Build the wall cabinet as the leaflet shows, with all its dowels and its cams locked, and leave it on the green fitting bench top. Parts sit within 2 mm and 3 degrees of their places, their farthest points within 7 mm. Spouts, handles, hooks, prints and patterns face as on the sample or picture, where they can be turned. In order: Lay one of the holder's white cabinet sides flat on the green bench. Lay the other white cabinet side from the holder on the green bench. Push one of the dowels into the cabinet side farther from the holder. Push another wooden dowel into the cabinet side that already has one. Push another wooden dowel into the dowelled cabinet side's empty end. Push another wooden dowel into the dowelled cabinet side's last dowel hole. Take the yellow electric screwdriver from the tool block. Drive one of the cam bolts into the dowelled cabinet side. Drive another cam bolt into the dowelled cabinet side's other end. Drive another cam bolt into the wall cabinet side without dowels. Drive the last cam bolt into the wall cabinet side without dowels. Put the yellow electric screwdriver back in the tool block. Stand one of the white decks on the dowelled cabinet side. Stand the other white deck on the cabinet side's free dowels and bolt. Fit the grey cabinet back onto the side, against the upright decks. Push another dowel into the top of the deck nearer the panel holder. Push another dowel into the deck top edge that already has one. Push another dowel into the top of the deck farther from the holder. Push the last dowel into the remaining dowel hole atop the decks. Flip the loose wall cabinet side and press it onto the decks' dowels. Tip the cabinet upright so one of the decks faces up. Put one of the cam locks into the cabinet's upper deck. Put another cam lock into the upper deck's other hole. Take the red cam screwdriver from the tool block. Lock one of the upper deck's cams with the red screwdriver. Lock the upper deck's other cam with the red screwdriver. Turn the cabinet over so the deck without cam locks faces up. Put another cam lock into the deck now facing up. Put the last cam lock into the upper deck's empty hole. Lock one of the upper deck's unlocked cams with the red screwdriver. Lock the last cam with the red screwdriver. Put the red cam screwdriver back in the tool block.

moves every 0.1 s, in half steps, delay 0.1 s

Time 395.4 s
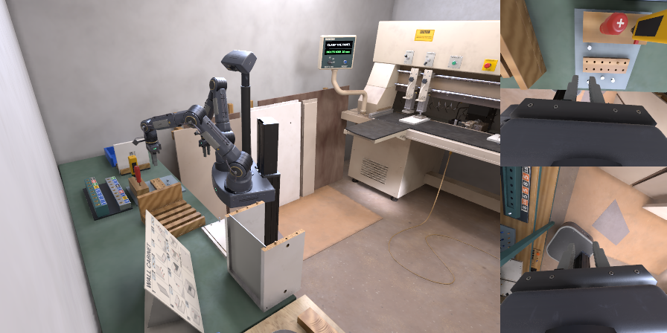C525 R422715751500600500548500588034e451586733 L364680640500600500449500586020e433601610

hold
hold
L497512514
L489526528500498500500
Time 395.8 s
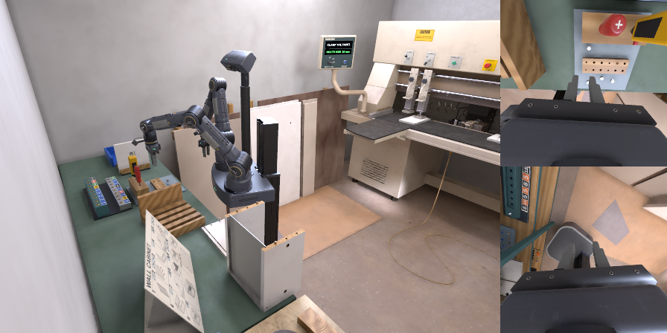C525 R422715751500600500548500588034e451586734 L364681640500600500449500586020e433601611

L480544543
L473556555500498500500
L471564563500496500500
L471566563
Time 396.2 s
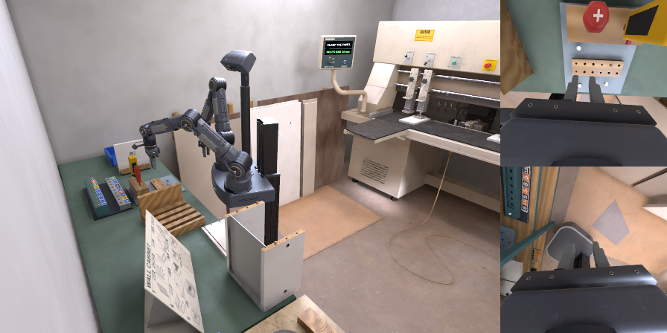C525 R422715751500600500548500588034e451586734 L359691650501600500447501585020e426607617

L469568564499496503500
L469568564
L472564560501498502500
L475562554
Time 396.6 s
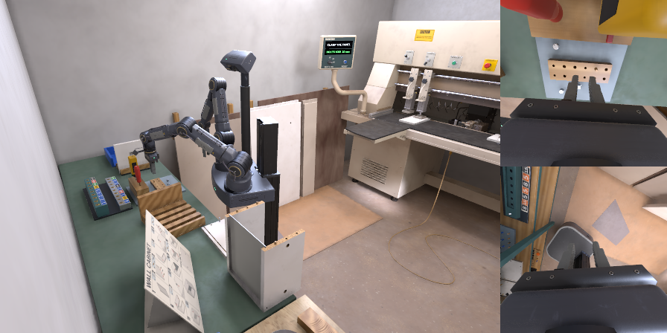C525 R422715751500600500548500588034e451586734 L352706663500600499445501584020e418620628

L483552537500498500500
L493538519
L500522507
L501508502
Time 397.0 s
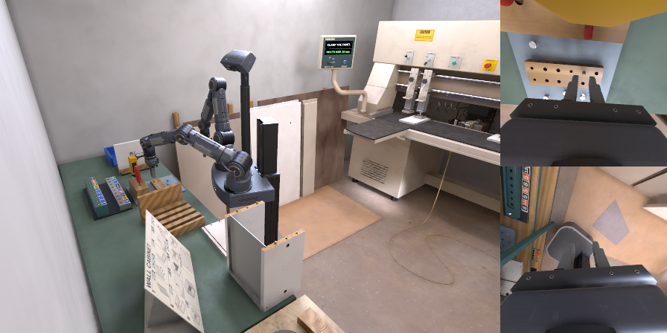C525 R422715751500600500548500588034e451586733 L349716669501600500444501583020e414632634

hold
hold
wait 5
L500500507
hold
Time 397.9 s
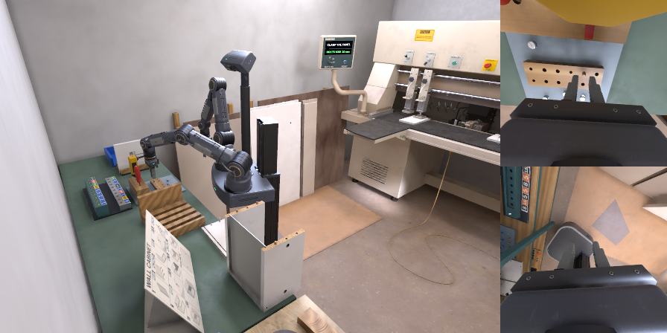C525 R422715751500600500548500588034e451586734 L349716669500600500444500583020e414632634

hold
hold
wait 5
L503516501
L502530499501500502500
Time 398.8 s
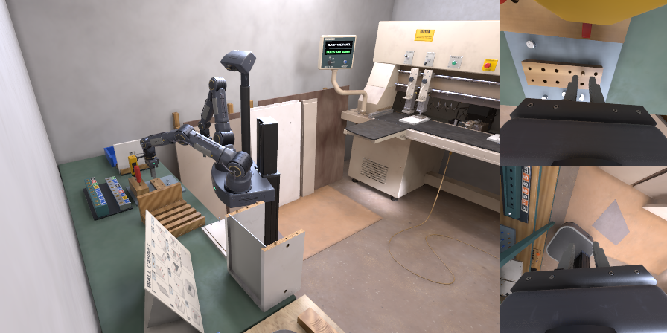C525 R422715751500600500548500588034e451586734 L349716670500600500444500583020e414633635

L502536499
L501530502500498500480
L501520502
hold
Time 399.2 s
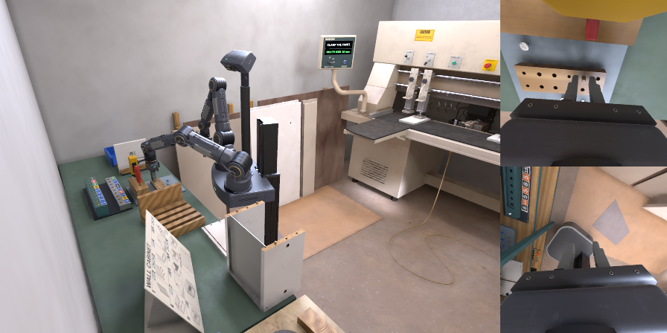C525 R422715751500600500548500588034e451586734 L349723669500600500444500583020e413635635

L501500502
L502500503
hold
hold
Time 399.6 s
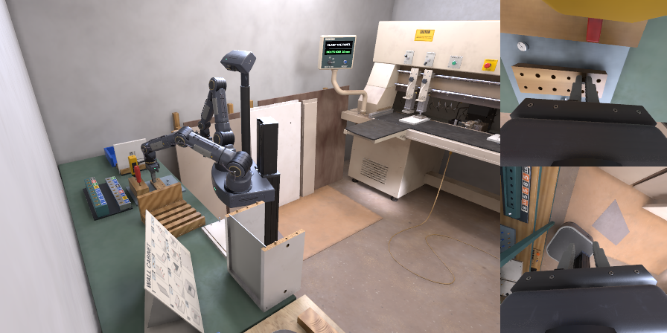C525 R422715751500600500548500588034e451586734 L349724669500600500444500583006e412636635

hold
hold
L501482502
L501462502
L504440500
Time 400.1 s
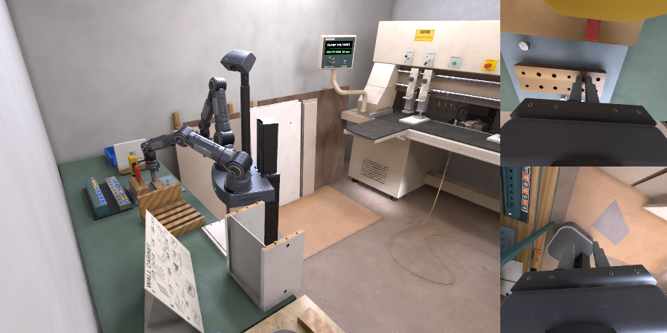C525 R422715751500600500548500588034e451586734 L349721669500600500444500583006e413635635

L509430492500502500500
L524434466
L538448441500502500500
L548458423500504500500
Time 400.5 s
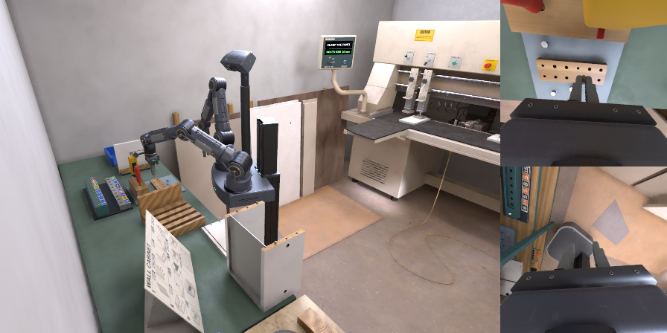C525 R422715751500600500548500588034e451586734 L352708664500600501444499583006e416625631

L554462417
L556466416500504500500
L556466416
L556466416499504498500
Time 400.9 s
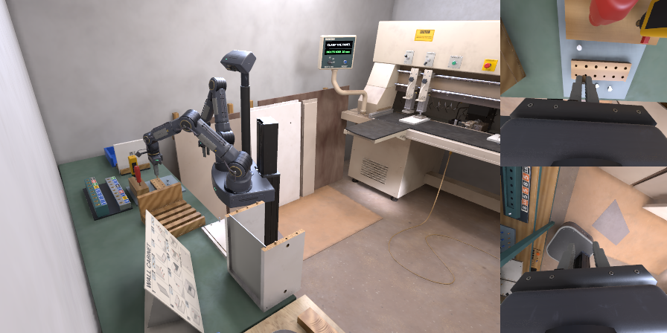C525 R422715751500600500548500588034e451586734 L363700646499600501447498585006e426608617

L556466416499504498500
L556466413500504500500
L556466413500504500500
L556466416499504498500
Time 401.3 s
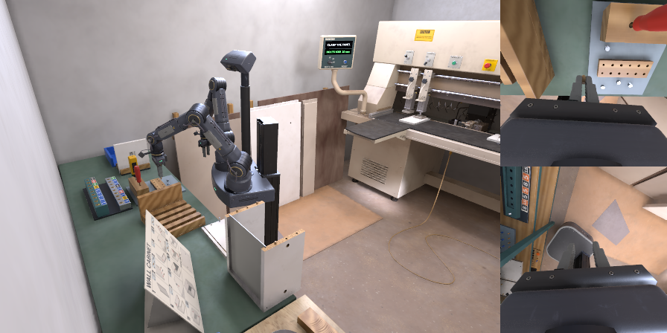C525 R422715751500600500548500588034e451586734 L375692627499600502449498586006e438597603

L555466418499504498500
L555466418
L554466417498504501500
L556466416
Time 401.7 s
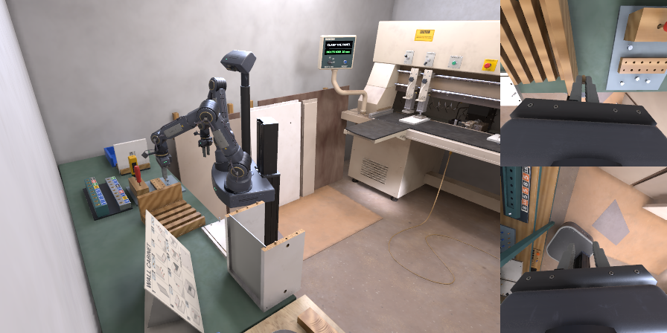C525 R422715751500600500548500588034e451586734 L385686610499600502451498587006e453590592

L556466416499504498500
L554466417499504498500
L554468417500504500500
L556466416500504500500
